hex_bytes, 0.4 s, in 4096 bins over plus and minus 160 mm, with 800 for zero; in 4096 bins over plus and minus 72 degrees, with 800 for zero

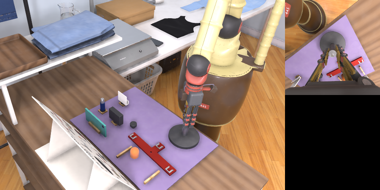R 227 814 856, 0 100 0, 18 0 -98, 25. Camera 1741, 3 62 78, 100 -5 0

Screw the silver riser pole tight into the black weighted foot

7FE8078017FC805DADE09
